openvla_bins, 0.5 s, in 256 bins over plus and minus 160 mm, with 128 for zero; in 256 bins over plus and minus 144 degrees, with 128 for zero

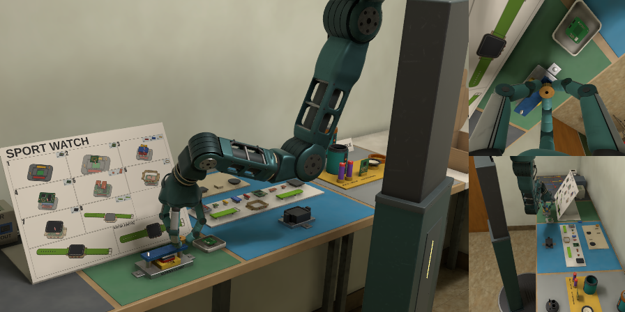R -125 192 1403, -4 95 32, 77 23 -60, 20, tips 0 -19 151, 16 9 151, -16 9 151. Base. Camera 694, 5 -95 -32

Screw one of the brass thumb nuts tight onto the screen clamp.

128 128 128 128 118 125 39 128 122 130 135 132 130 121 132 131 128 128 128
